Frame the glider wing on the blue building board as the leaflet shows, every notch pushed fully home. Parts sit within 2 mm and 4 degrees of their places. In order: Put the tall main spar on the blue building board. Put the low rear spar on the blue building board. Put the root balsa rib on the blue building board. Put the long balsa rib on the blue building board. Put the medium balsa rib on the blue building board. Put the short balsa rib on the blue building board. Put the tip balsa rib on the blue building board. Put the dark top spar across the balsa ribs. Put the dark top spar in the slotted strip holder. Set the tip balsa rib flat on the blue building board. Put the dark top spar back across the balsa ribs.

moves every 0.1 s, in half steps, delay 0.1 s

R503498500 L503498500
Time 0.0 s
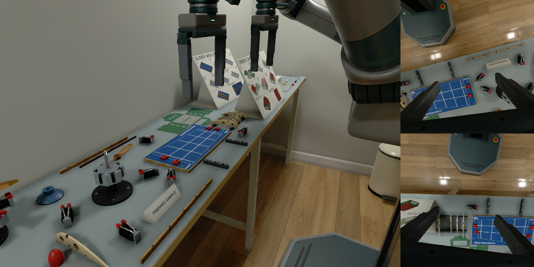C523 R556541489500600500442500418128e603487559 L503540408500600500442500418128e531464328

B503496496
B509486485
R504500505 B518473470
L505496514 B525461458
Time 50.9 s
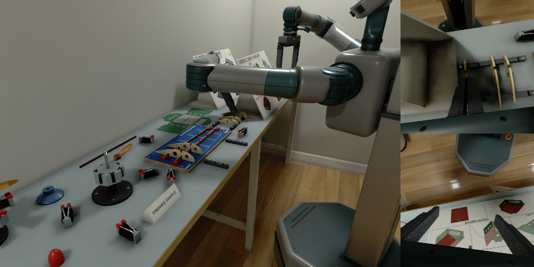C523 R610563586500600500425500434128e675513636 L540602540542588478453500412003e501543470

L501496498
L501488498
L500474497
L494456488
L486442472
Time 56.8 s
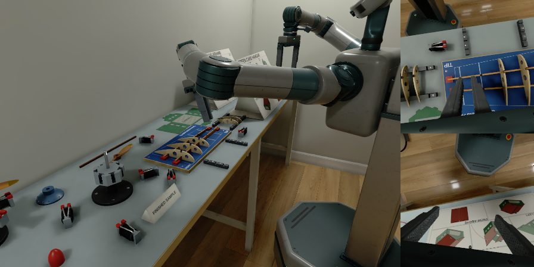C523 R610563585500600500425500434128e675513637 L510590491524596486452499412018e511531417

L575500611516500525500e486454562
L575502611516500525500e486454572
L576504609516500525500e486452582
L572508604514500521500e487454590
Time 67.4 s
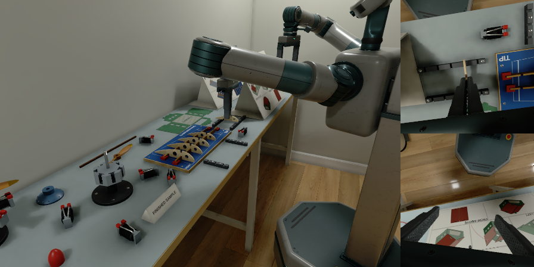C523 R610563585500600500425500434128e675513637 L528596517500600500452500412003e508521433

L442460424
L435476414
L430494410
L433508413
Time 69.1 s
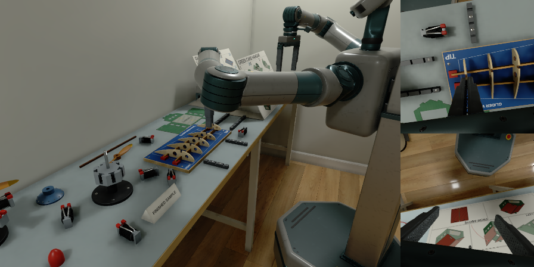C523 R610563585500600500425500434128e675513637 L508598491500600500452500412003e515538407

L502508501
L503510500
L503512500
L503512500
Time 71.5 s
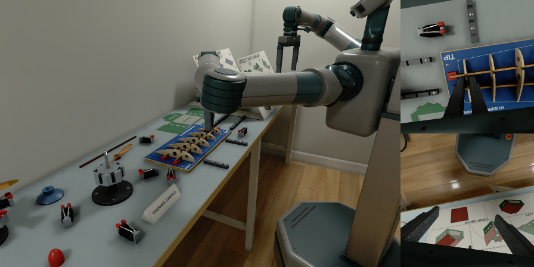C523 R610563585500600500425500434128e675513637 L508600491500600500452500412012e515539407

L470440490502492501500e504482498
L437450481503474500500
L409464472504456498500
L386478465507438498500
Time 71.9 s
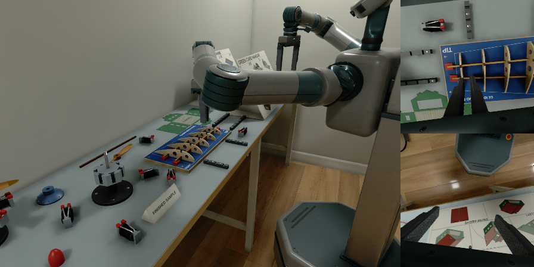C523 R610563585500600500425500434128e675513637 L501592490500600501460501408012e516537406

L376486462508428499500
L374492461507424500500
L373496463506422502500
L371498462508420503500
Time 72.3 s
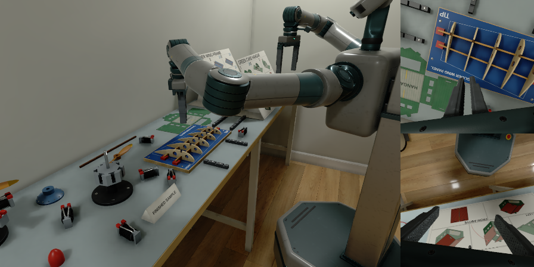C523 R610563585500600500425500434128e675513637 L477590482501600507506507400012e516540405

L370498463508420506500e493490512
L370500460508420506500e491484518
L370498460507420508500
L369500462507420508500
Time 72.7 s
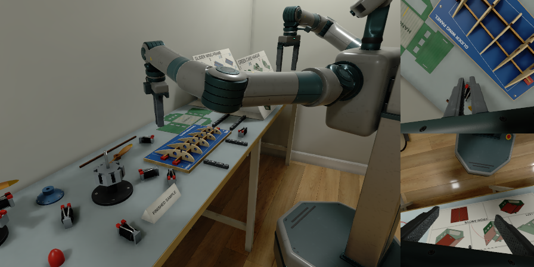C523 R610563585500600500425500434128e675513637 L455590476495599510551511415012e515538407

L369500462506422509500
L370506463504428508500
L377512464503438510500e472476564
L400524473502458507500
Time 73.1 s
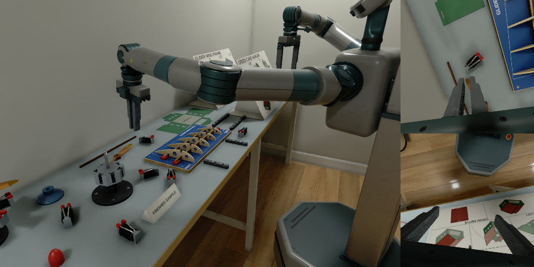C523 R610563585500600500425500434128e675513637 L433591469488599510582515444012e511534416

L428534483500476507500
L458542493499490504500
L478542499
L492528501
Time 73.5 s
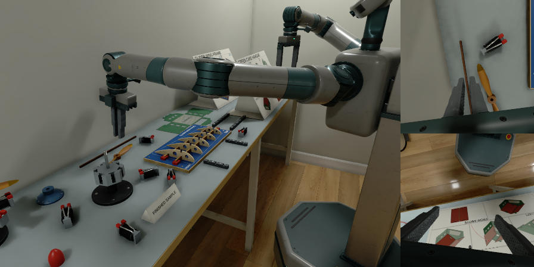C523 R610563585500600500425500434128e675513637 L423597467486599508587517453012e509534422

hold
hold
L504498501
hold
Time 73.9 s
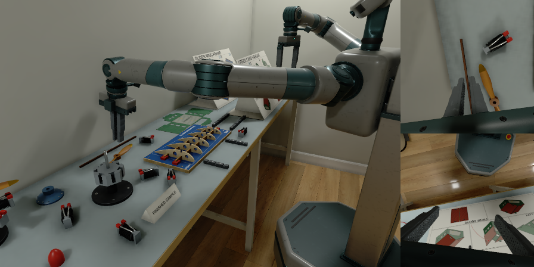C523 R610563585500600500425500434128e675513637 L422600467485599508587517453012e508535422

hold
L499512502
L496526505
L496534505
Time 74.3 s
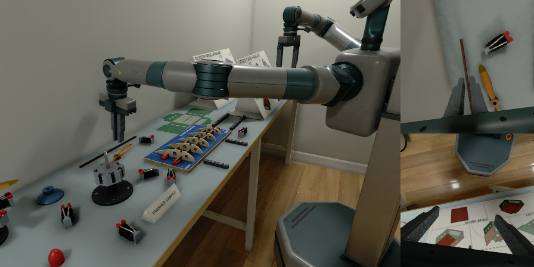C523 R610563585500600500425500434128e675513637 L422602467485599508587517453012e508536423

L496530505
L499518502
hold
hold
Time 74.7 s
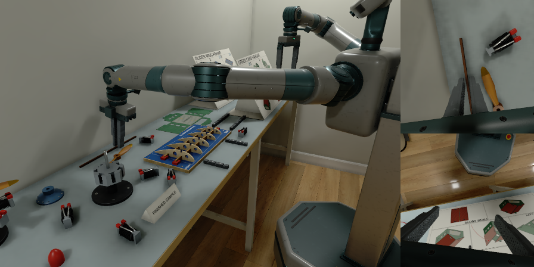C523 R610563585500600500425500434128e675513637 L421607468485599508587517453012e508537424

L503496500502500501488
hold
hold
L503498500500500500500
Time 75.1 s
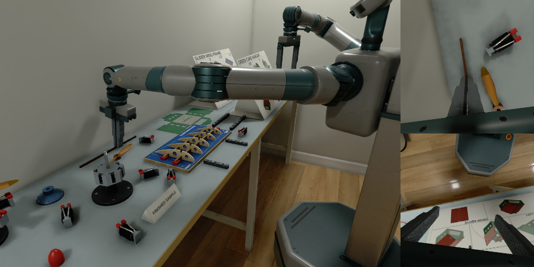C523 R610563585500600500425500434128e675513637 L421607468484598509587518453004e508537423

L503496500
L503486500
L503470500
L503446500
L507428500e500472510
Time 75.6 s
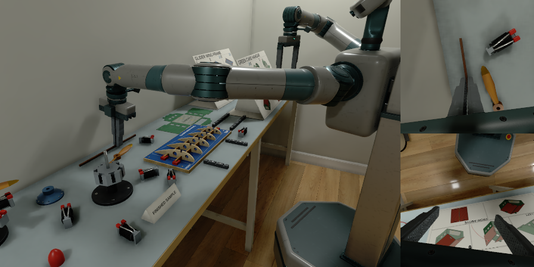C523 R610563585500600500425500434128e675513637 L421603468485598509587518453004e508536423

L524420501
L549426501498500499500
L583444502497500498500
L610462502495500494500
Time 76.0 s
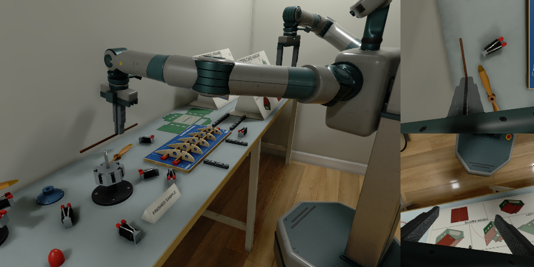C523 R610563585500600500425500434128e675513637 L427591468485598508587517453004e510533418

L629476504493500492500
L636486504494500491500
L639494504494500491500
L641498505493500490500
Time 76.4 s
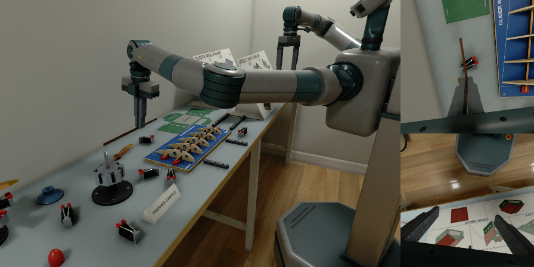C523 R610563585500600500425500434128e675513637 L449588469487599505587513453004e516538406

L641498505493500490500
L641500505493500490500
L639500504494500488500
L639502504494500488500
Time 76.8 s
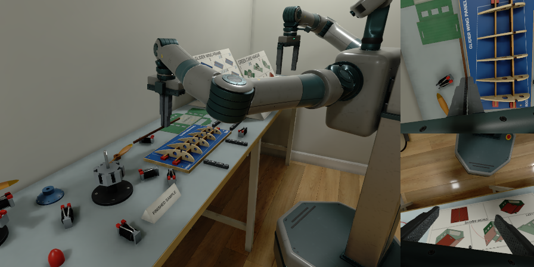C523 R610563585500600500425500434128e675513637 L473588470492600500588508453004e519544399

L639506504494500488500
L636512504494500491500
L619520504496500492500
L598528503
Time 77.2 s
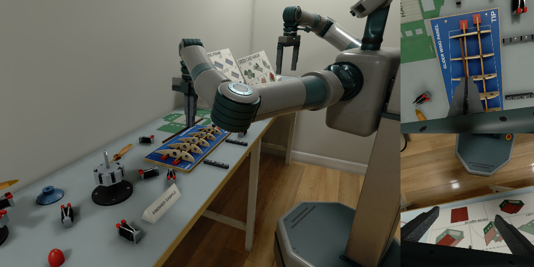C523 R610563585500600500425500434128e675513637 L493589471496600498588503453004e521547396

L560532503
L532532501
L510522500
L504510501
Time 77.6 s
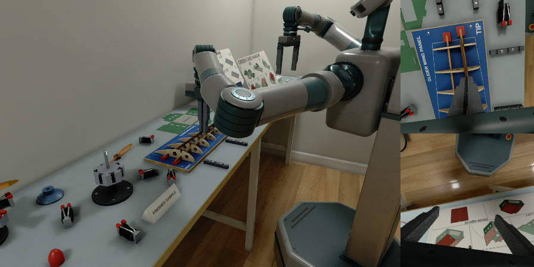C523 R610563585500600500425500434128e675513637 L502595471498600497588501453004e523549394

hold
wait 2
L501500498
L501502498497500500500
L502506497
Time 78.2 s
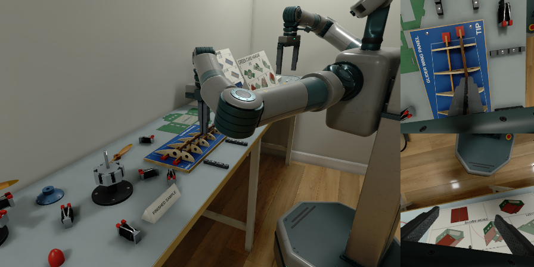C523 R610563585500600500425500434128e675513637 L502596472498600497588500453004e523550394

L503506500
L503508500
L503508500
L503508500
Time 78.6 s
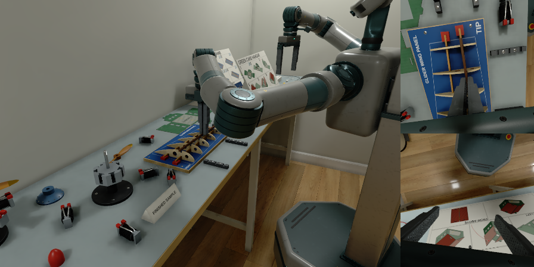C523 R610563585500600500425500434128e675513637 L502597471498600496588500453004e523550394

L503508500
L503508500
L503508500
hold
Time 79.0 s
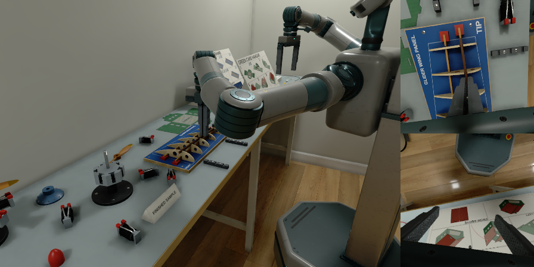C523 R610563585500600500425500434128e675513637 L502599471498600496588500452004e523550393

L503504500500500500500
hold
hold
L501502498
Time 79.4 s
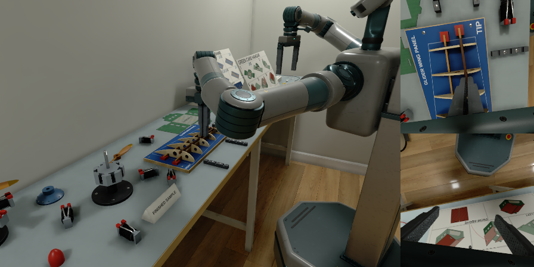C523 R610563585500600500425500434128e675513637 L502599471498600496588500452004e523550393

L501500498500500500514
L501498498
hold
hold
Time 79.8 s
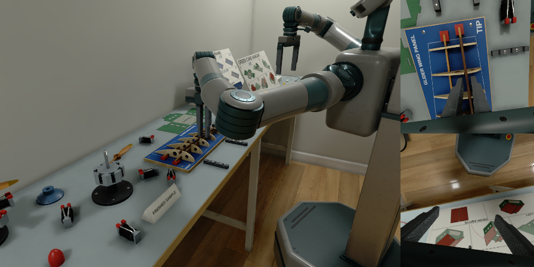C523 R610563585500600500425500434128e675513637 L502599471498600496588500452018e523550393

hold
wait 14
Le498496503
hold
hold
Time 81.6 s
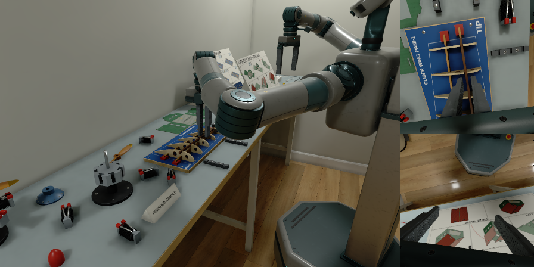C523 R610563585500600500425500434128e675513637 L502599471498600496588500452018e523550393

Le498498503
Le498498503
Le498498503
Le498498503
Le498498503
Le498498503
Le498498503
Le498498503
Le498498503
Le498498503
Le498498503
Le498498503
Le498498503
Le498498503
Le498498503
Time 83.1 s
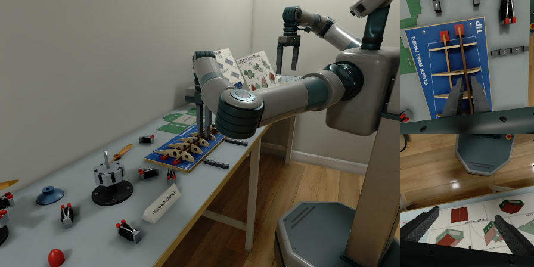C523 R610563585500600500425500434128e675513637 L502599471498600496588500452018e523550393

Le498498503
Le498498503
L503498500e498498503
Le498498503
Le498498503
Le498498503
Le498498503
Le516400492
Le514404491
Le502470497
Re500504497 Le506446495
Le526344495
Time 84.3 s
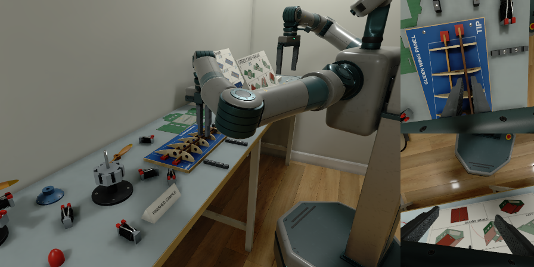C523 R610563585500600500425500434128e675512637 L502598471498600497588500452018e523548393

L503510500500500500540e542276507
L500478503499502502540e543246512
L497450508496504505540e540228523
L494410515494508508513
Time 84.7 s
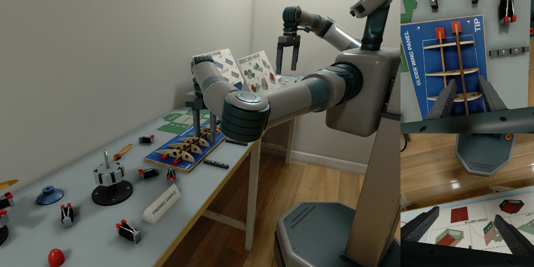C523 R610563585500600500425500434128e675513637 L504603469502600500590498456059e526550390

L491366526493512510500
L493320537
L500278547492518511500
L507250548489520512500
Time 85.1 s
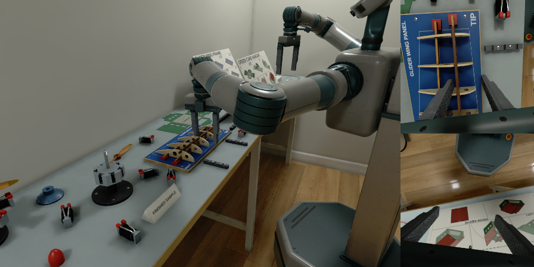C523 R610563586500600500425500434128e675513637 L505601464504600504592497460063e533543383

L514232548490520513500
L523240552490522510500
L531268558e533268582
L540312567
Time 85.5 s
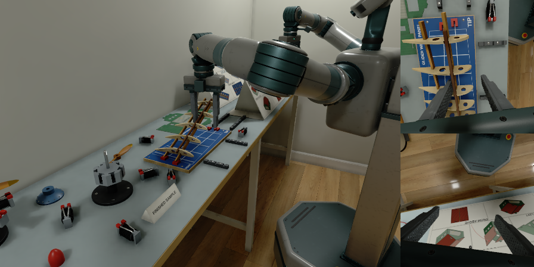C523 R610563585500600500425500434128e675513637 L504581460502600503592499460064e540522381

hold
hold
hold
hold
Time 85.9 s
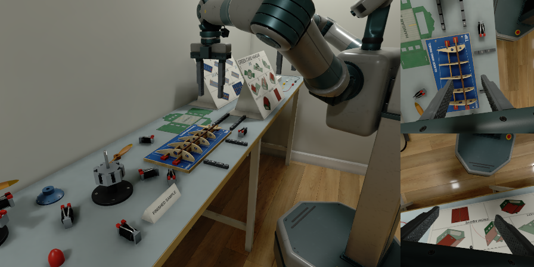C523 R610563586500600500425500434128e675513637 L509561469500600499588500452064e543500391

hold
hold
hold
L504496501
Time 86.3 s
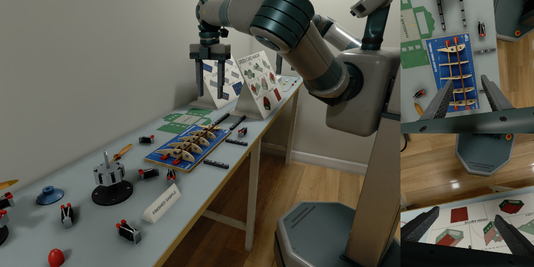C523 R610563585500600500425500434128e675513637 L508561468500600500588500452064e543500391

hold
hold
L499516502502500501460
L494538505502500501460
L486572509500500500462
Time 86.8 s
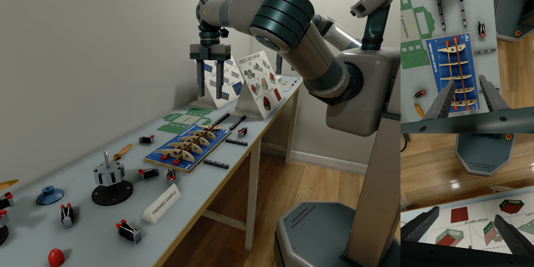C523 R610563585500600500425500434128e675513637 L508563469500600500588500452025e542501391

L480596510
L478612513
L479614512
L484594508
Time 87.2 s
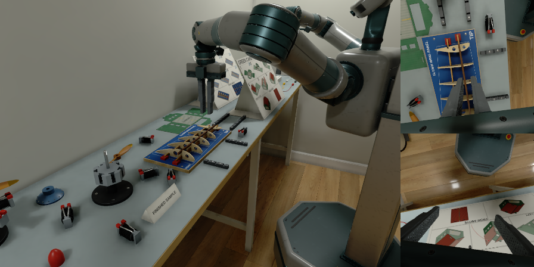C523 R610563585500600500425500434128e675513637 L504581471501600500588499452017e536509392

L491568506
L498536503
hold
hold
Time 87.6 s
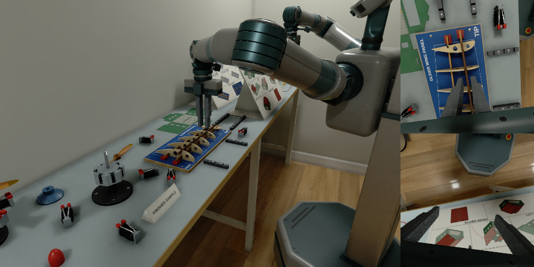C523 R610563585500600500425500434128e675513637 L503591472500600500588500452017e533513393

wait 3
L501498498
L500498497
hold
hold
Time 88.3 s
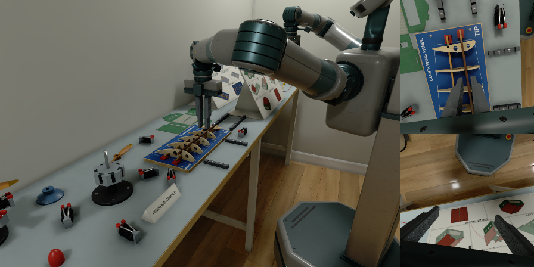C523 R610563585500600500425500434128e675513637 L502591471500600500588500452017e533513393

hold
L501508496500498500500
L497518490
L498526489
L499528492e495522494
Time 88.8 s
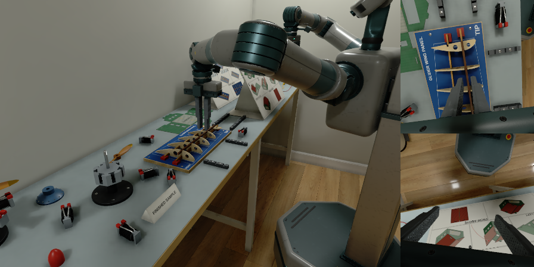C523 R610563585500600500425500434128e675513637 L502593471500600500588500453017e533514392

L501526496
L502524497
hold
hold
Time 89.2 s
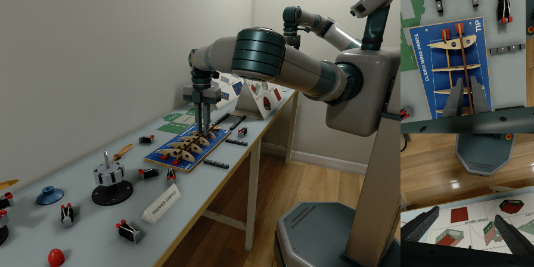C523 R610563585500600500425500434128e675513637 L501597470500600500588500453017e532517391

hold
L501498498500500503482
hold
hold
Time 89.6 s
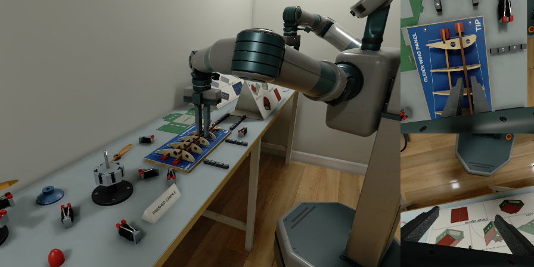C523 R610563585500600500425500434128e675513637 L501598470500600500588500453004e532517391

L503498500500500500500
hold
L502496501
L502494501
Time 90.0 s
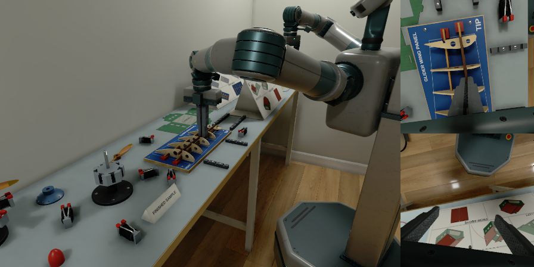C523 R610563585500600500425500434128e675513637 L501598470500600500588500453004e532517391

L503490500
L503488500
L503484500
L503482500
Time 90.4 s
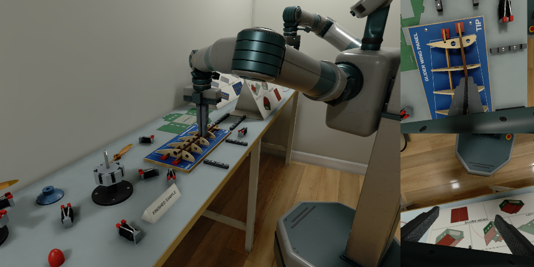C523 R610563585500600500425500434128e675513637 L501597470500600500588500453004e532517391

L503478500
L503476500
L503482500
hold
